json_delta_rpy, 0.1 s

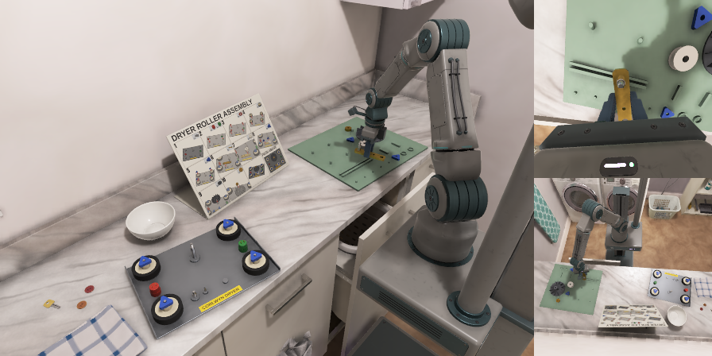R 460 -270 76, 5 -2 -100, 25 -97 3, 25. Base. Camera -138 802 821, 60 -55 -59, -70 -72 -4

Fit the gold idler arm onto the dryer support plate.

{"arm": {"position": {"x": -0.8, "y": 23.0, "z": 0.1}, "rotation": {"roll": 0.4, "pitch": -0.5, "yaw": -3.5}, "grip": 0.00}}
